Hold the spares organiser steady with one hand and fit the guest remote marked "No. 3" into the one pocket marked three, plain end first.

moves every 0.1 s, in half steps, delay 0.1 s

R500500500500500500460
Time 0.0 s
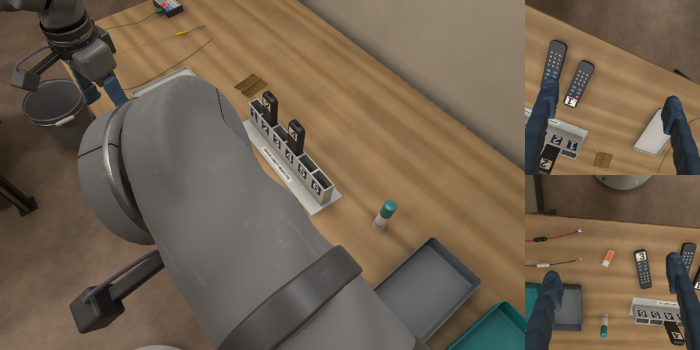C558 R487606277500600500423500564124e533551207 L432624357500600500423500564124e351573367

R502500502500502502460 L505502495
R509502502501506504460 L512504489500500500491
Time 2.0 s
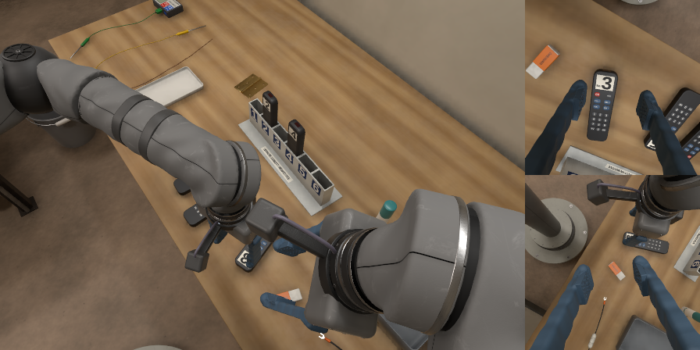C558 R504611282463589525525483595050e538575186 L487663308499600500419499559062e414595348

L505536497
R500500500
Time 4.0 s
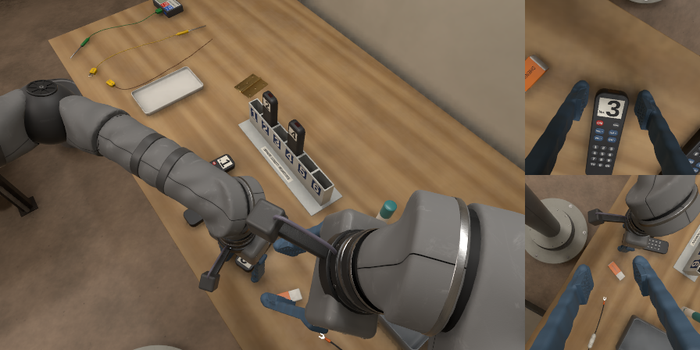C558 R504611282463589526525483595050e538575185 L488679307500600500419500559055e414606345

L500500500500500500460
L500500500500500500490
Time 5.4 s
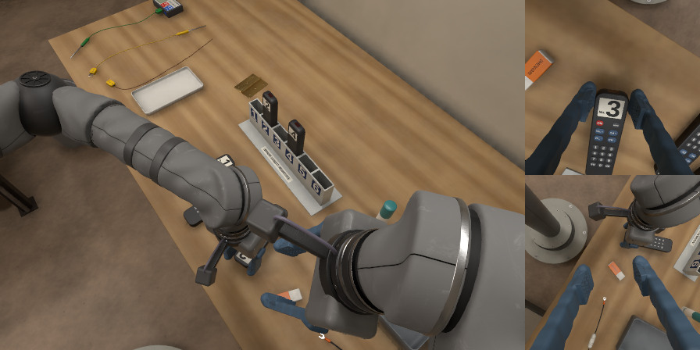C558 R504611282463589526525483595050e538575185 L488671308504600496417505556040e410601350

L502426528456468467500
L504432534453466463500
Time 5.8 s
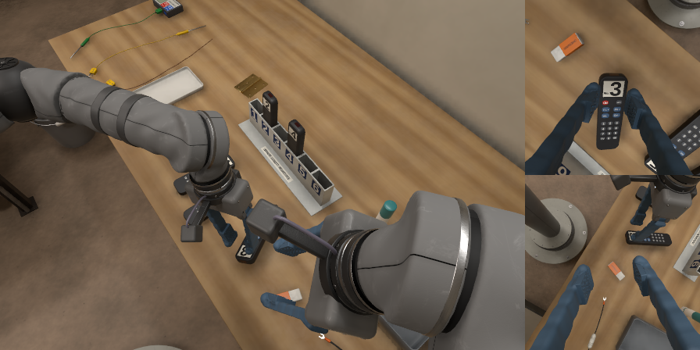C558 R504611282463589526525483595050e538575185 L488658313525593475412533535031e391606358

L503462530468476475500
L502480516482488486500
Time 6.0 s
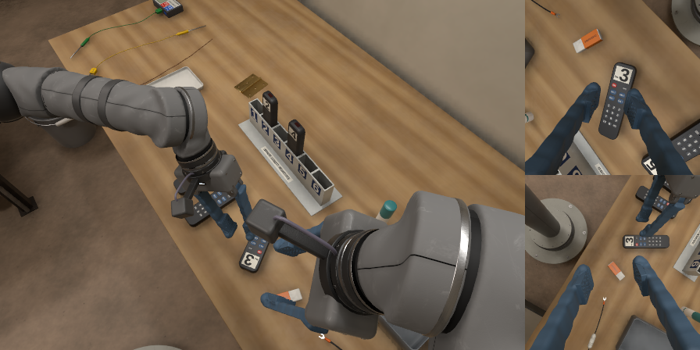C558 R504611282463589526525483595050e538575185 L489653317538586466414546521031e383609359

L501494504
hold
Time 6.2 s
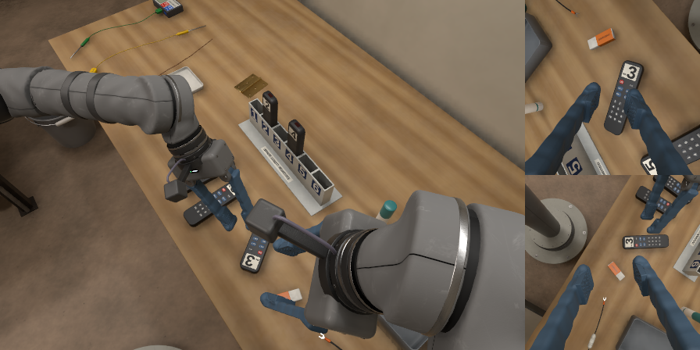C558 R504611282463589526525483595050e538575185 L489652318542583463415550517025e381610360

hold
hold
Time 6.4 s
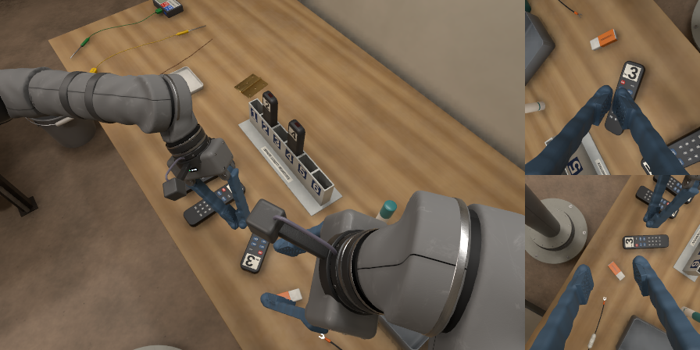C558 R504611282463589526525483595050e538575185 L489652318542583463415550516000e381610360

L503504493502500502500
L503510487503500503516
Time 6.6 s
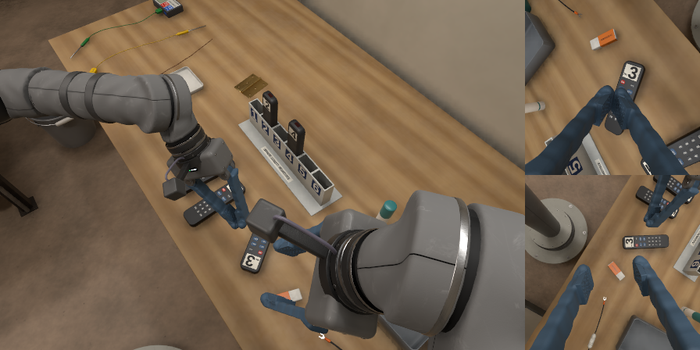C558 R504611282463589526525483595050e538575185 L489652318542583463415550516000e381610359

L505518478508502510500
L506524472514504515531
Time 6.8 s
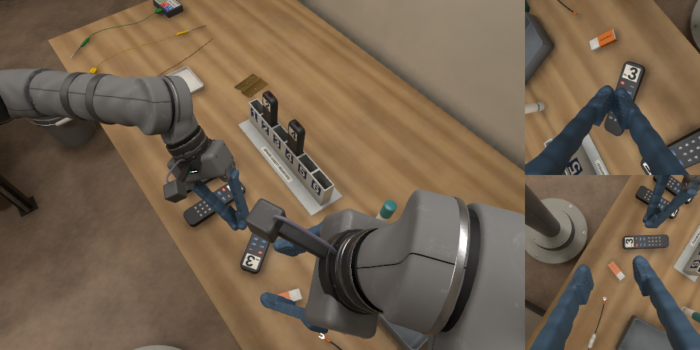C558 R504611282463589526525483595050e538575185 L489653316541584464414549517000e383610359

L509530465521504522500
L508536463527504527540
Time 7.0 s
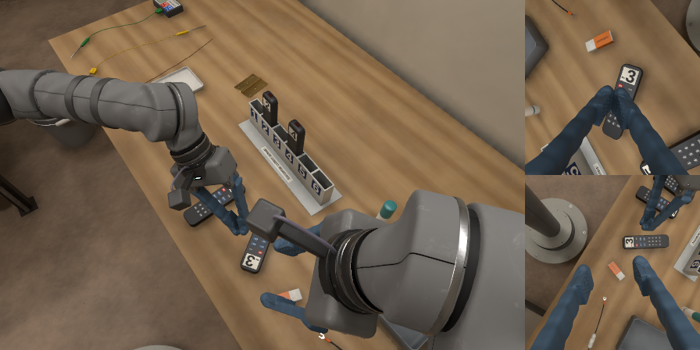C558 R504611282463589525525483595050e538575186 L490655314536587467412544520011e388608358

L506538464529506530524
L506536470530506532520
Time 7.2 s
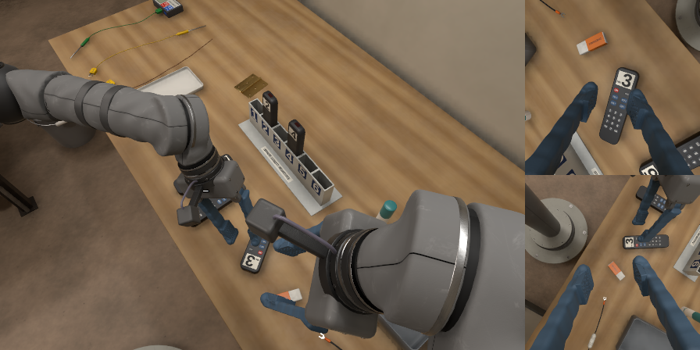C558 R504611282463589525525483595050e538575186 L490658311529592474409535524046e396605356

L503534477530506532500
L502532481529506530500
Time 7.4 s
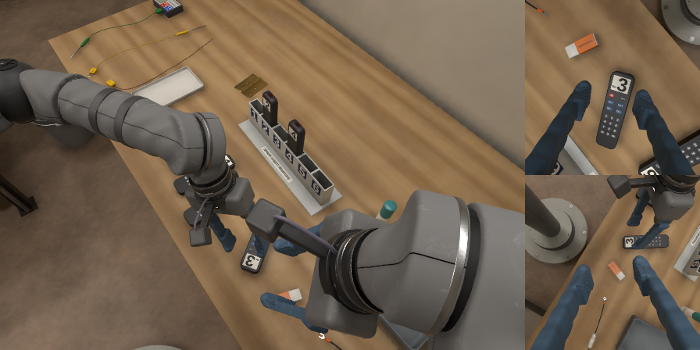C558 R504611282463589525525483595050e538575186 L491661308519596482407524528062e404602353

L501528487529506526500
L501524494524504523500
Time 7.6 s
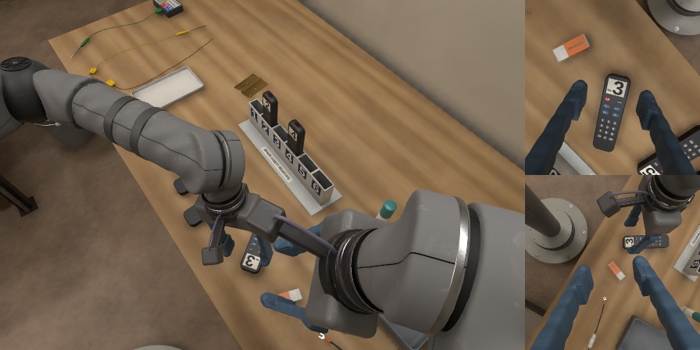C558 R504611282463589525525483595050e538575186 L491664306510599490406513532062e411599350

L500520498516502517500
L500516498510502510500
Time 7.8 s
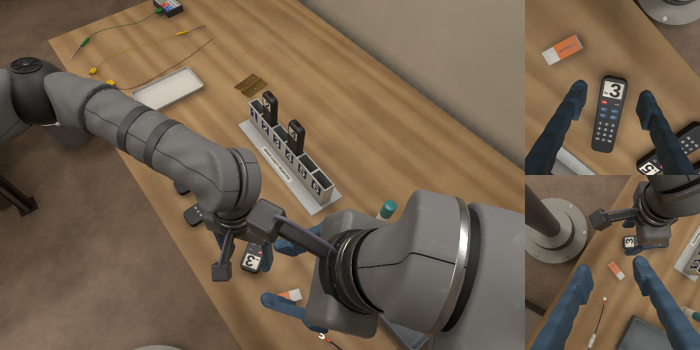C558 R504611282463589525525483595050e538575186 L491666306505600495406506533062e414598348

hold
hold
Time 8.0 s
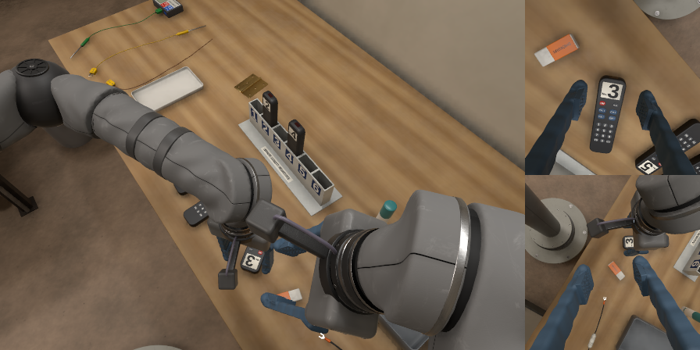C558 R504611282463589525525483595050e538575186 L491668306501600499406501534062e417597346

L500502500500500502500
hold
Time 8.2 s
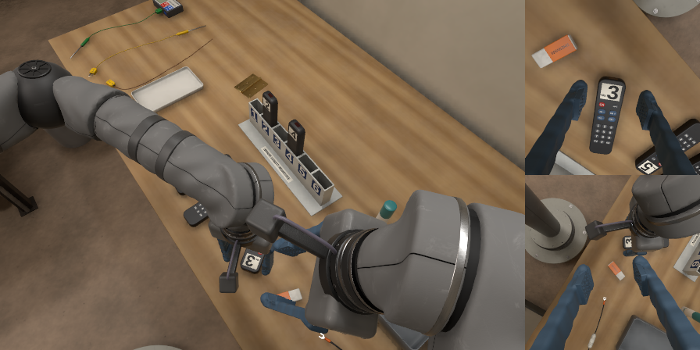C558 R504611282463589526525483595050e538575185 L491668306500600500406500534062e417597346

hold
hold
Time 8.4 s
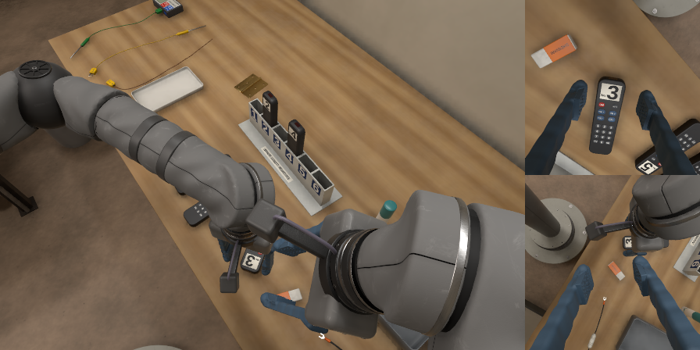C558 R504611282463589526525483595050e538575185 L491668306500600500406500534062e418597345

L500504500500500500496
L500512500
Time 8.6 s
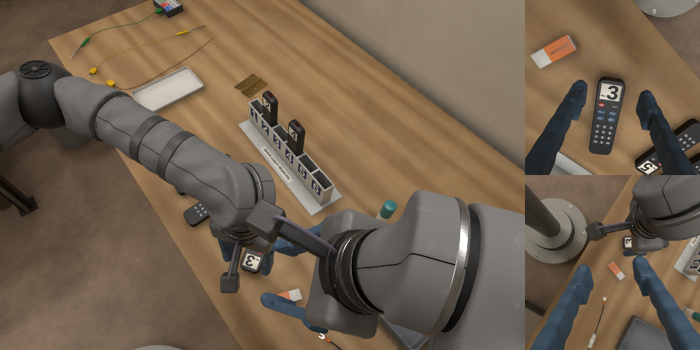C558 R504611282463589526525483595050e538575185 L491668306500600500406500534062e418597345

L500526500
L500538500
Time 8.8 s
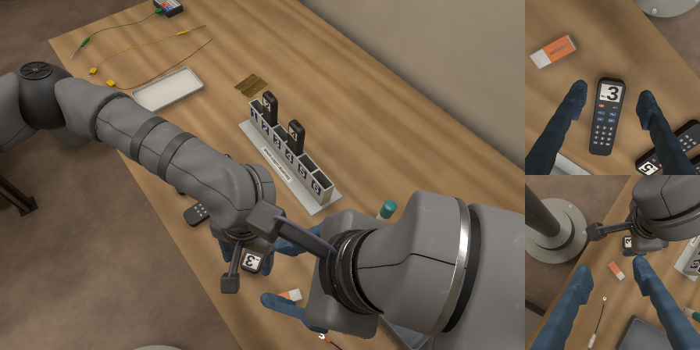C558 R504611282463589526525483595050e538575185 L491670306500600500406500534062e418598345

L500546500
L500548500e494538491
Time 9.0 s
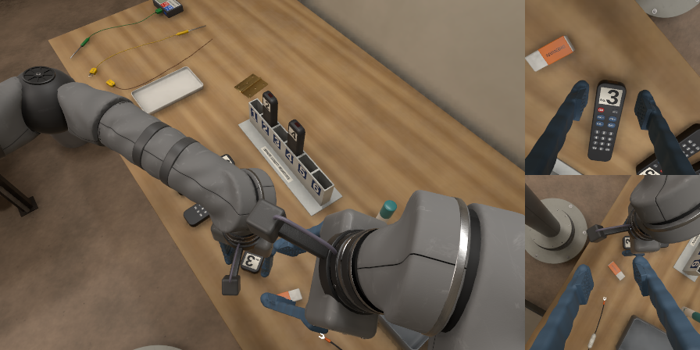C558 R504611282463589526525483595050e538575185 L491674306499600500406500534058e418600344

L500538500
L500528500
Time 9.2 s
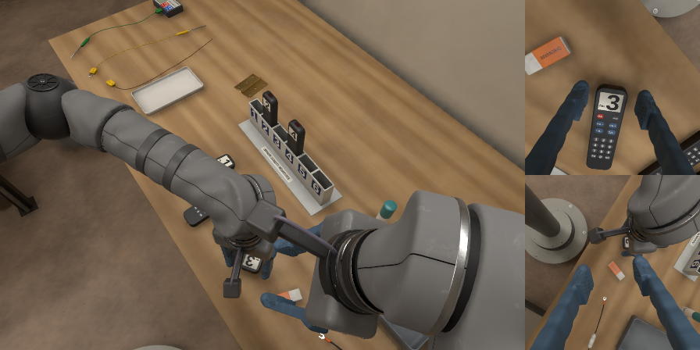C558 R504611282463589526525483595050e538575185 L491677306499600500406499534058e417602344

hold
hold
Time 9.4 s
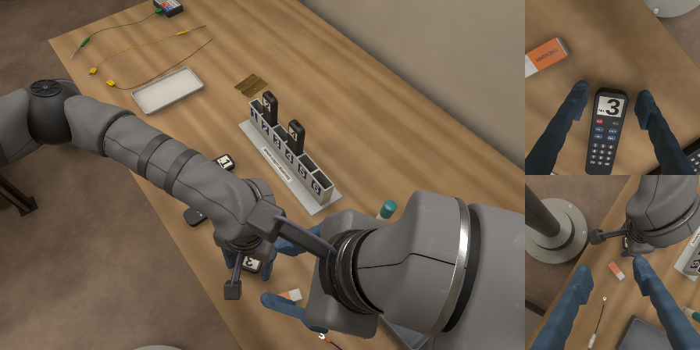C558 R504611282463589526525483595050e538575185 L491679306499600500406500534058e417605343

L500502500
L500500500500500500460
L500500500500500500460
L500500500500500500460
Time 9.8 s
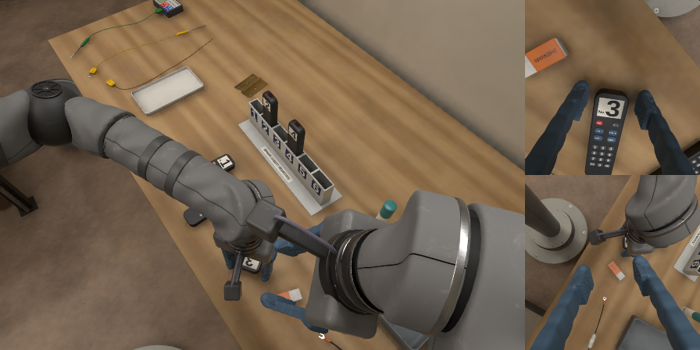C558 R504611282463589526525483595050e538575185 L491679306500600500406500534058e417605343

hold
L500500500500500500460
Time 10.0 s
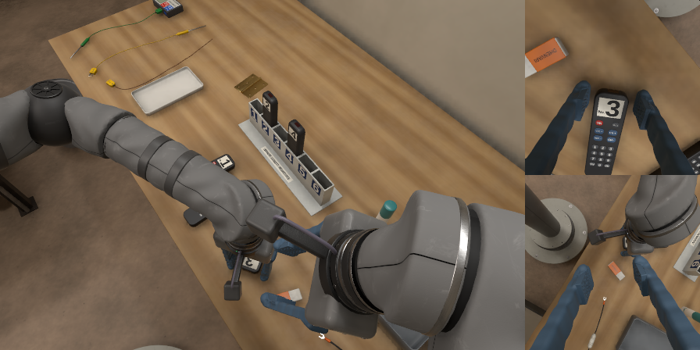C558 R504611282463589526525483595050e538575185 L491679306500600500406500534041e417605343

L500500500500500500490
L500500500500500500490
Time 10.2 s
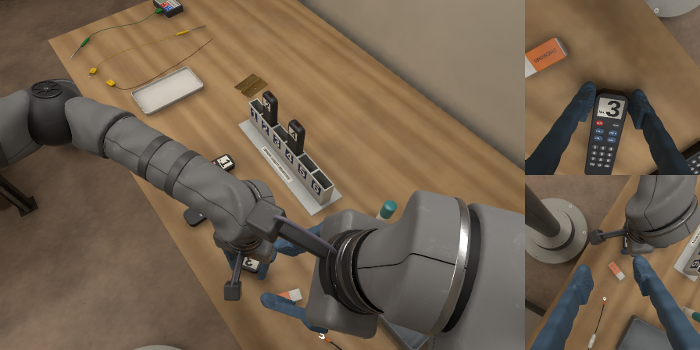C558 R504611282463589526525483595050e538575185 L491679306500600500406500534040e417605343

L500500500500500500490
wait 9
L500488500
L500474502500500498500
L499448506496496493500
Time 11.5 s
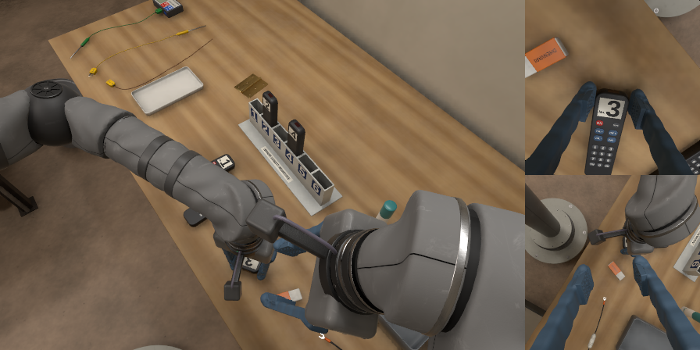C558 R504611282463589526525483595050e538575185 L491679306499600500406500534040e417604343

L499428513493490487500
L500418520484480473500
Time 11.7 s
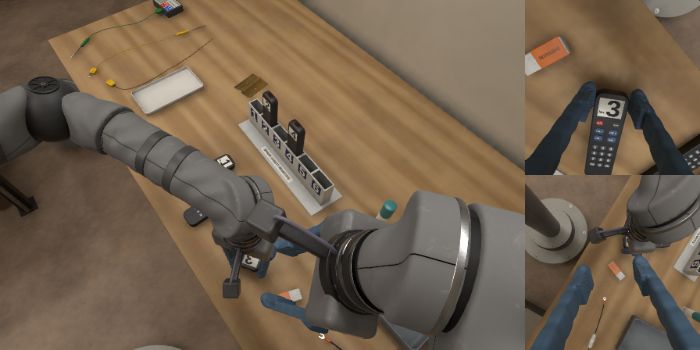C558 R504611282463589526525483595050e538575185 L491676306501600499406501534040e416603345

L502418528475472461500
L502426536469468452500
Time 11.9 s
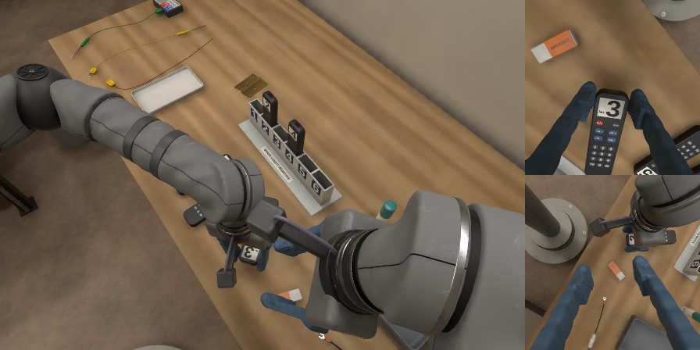C558 R504611282463589526525483595050e538575185 L491667308510599494404511527040e408600352

L501432541464466449500
L502438547463468447500e357556538
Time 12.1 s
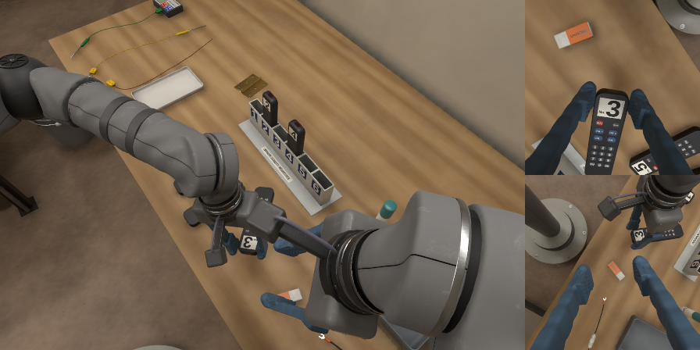C558 R504611282463589526525483595050e538575185 L491662310522597489405523519040e402601355

L501442551463468445500
L501444557463470445500
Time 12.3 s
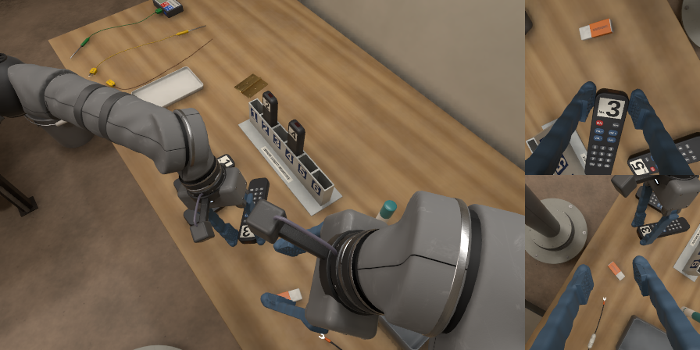C558 R504611282463589526525483595050e538575185 L491656314537591481408539506040e390605359

R500500502 L500446562461472445500
R504504507 L500448566461474445500
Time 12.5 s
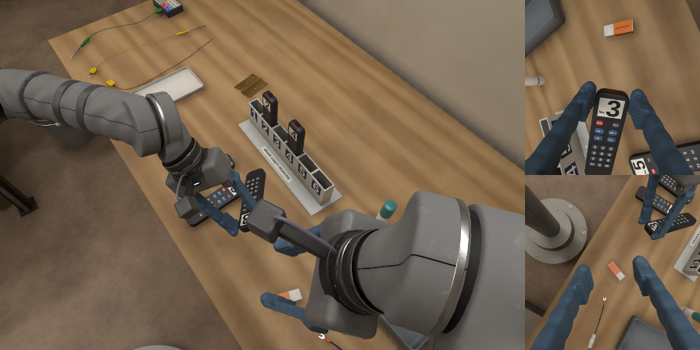C558 R504611282463589526525483595050e538575185 L491650320557578475418556489040e372613360

R508512519 L499450568459474444500
R515524540500504502500 L499452570459474444500
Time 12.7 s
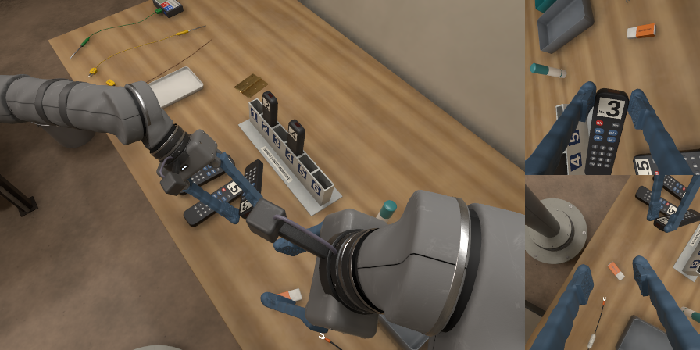C558 R504611283463589526525483595050e538575186 L492646325570565471429566476040e362617359

R522536561501510504500 L500454574457474446500
R531546581499516506500 L501456576456474449500
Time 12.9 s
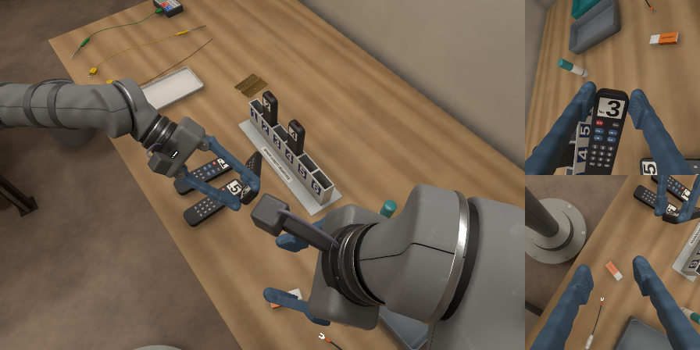C558 R505613285463589526525483595050e538576188 L491643329579553469439571466040e357619358

R535554593500520508500 L501456578452474449500
R538558598500524510500 L502458580449472454500
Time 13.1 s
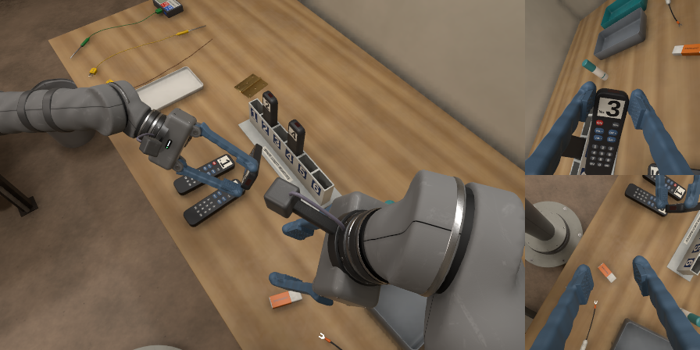C558 R508617293462588528531484594050e538579196 L491638337590532470456574449040e349626353

R539562600501526512500 L504460579447470457500
R541564599503528512500 L503462577447468463500
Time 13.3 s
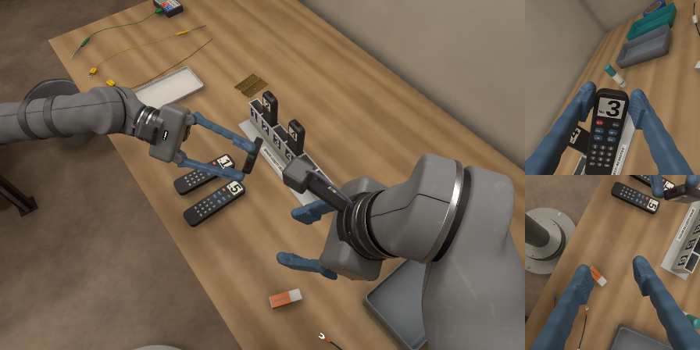C558 R511622302461587530538485592050e537582202 L492634344595515473470570435040e347633348

R543564599503530512500 L504466573445464467500
R543566599503532512500 L505468569445460473500
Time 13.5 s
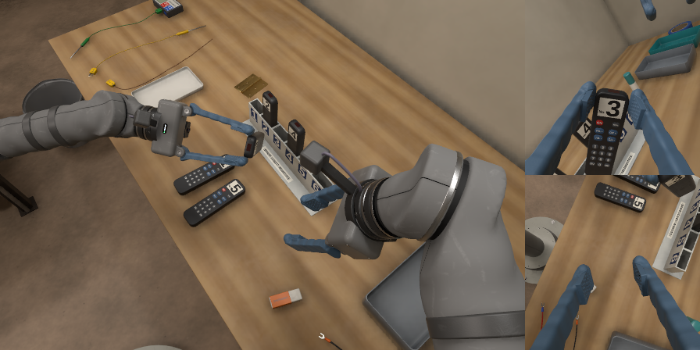C558 R515628310460586533545487588050e536586208 L492631351598501481484561422040e347640343

R544566597503534512500 L508472564444456480500
R543568593503536514500 L508472556445454484500
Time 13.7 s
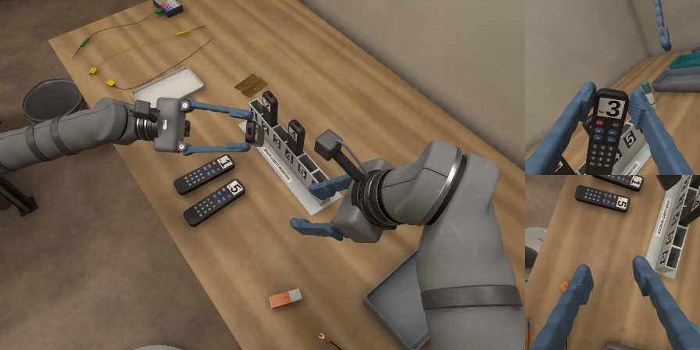C558 R518633319460584537553489584050e535589214 L492628357599492493498548412040e347642340

R545568588501538514500 L507474550448454487500e498428562
R546570584502540516500 L506482546451450493500e513422565
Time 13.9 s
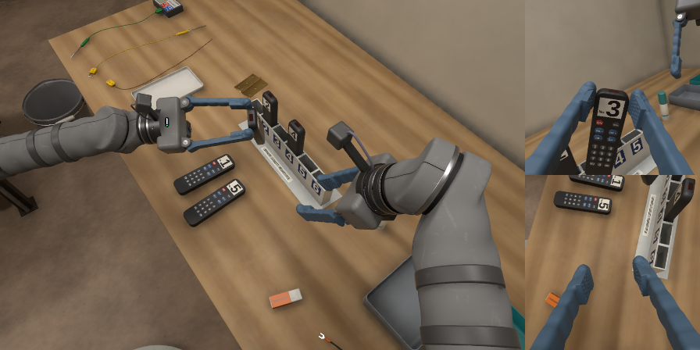C558 R522639326460582541562491578050e533593219 L494625361599487508512533406040e347637345

R546568578502542516500 L504490544454446498500e531446546
R541564563504540516500 L504498538459446501500e546476524
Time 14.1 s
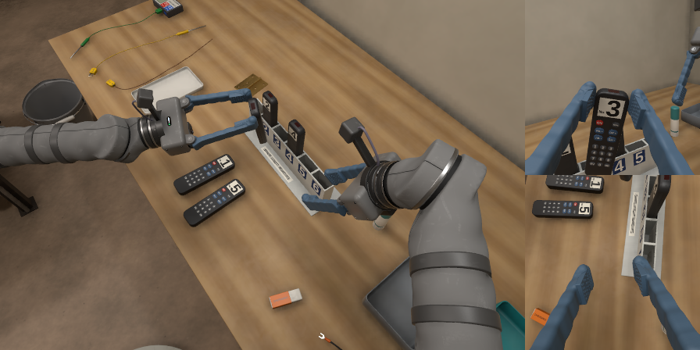C558 R526645334461580545571495570050e530597224 L494623365596487524526519405040e349632349

R536556549503536514500 L505502530466452502500
R528544533502524508500 L507502521474462502500
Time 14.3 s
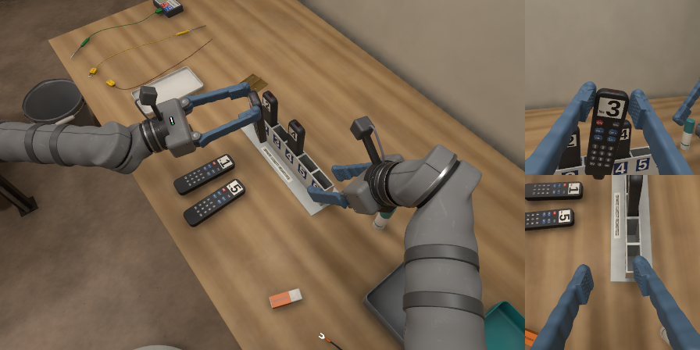C558 R529651339462578550579498562050e528600227 L494623369591491540541508409040e353631351

R521532522501514504500 L507500515482474502500
R513520511
